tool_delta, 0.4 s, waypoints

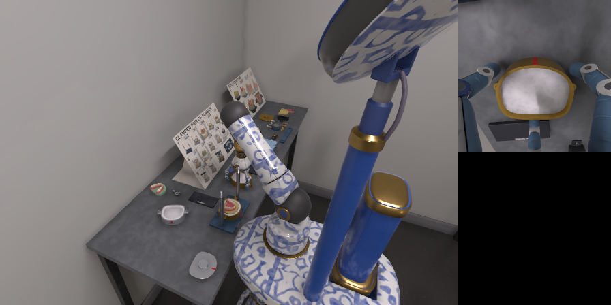R 59 876 1007, 0 100 0, -47 0 88, 107, tips 0 -61 147, 53 31 147, -53 31 147. Base. Camera 902, 0 58 82, 100 0 0

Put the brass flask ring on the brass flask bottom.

R500500503500500500487t500510500i493496500m507496500 B500500500
